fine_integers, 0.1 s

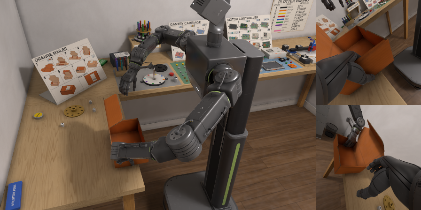R 402 -181 1037, 9 11 -99, 66 74 14, 60, tips 13 3 104, 18 75 105, 3 76 105, -10 76 102, -23 77 91. L 446 154 868, -21 2 -98, 7 100 0, 9, tips 13 -30 105, 18 -52 105, 3 -51 105, -10 -47 103, -23 -47 92. Base. Camera 522 986 1769, -18 -80 -57, -98 22 1
40165,-18081,103741,11016,28820,2079,6032,1261,256,10443,1805,7533,10496,304,7561,10501,-1022,7599,10245,-2291,7710,9074,44560,15365,86818,-1046,-29273,-138,906,1276,-2962,10479,1786,-5171,10521,336,-5085,10530,-1050,-4679,10260,-2334,-4663,9206,0,0,0

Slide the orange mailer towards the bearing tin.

40323,-18045,103688,11024,28838,2060,6002,1260,267,10445,1803,7537,10494,307,7559,10505,-1019,7615,10245,-2341,7708,9140,44446,15520,85412,-1024,-28915,-242,220,1276,-3562,10279,1786,-4671,10421,336,-4785,10430,-1040,-4411,10230,-2321,-4674,9200,4,7,-1
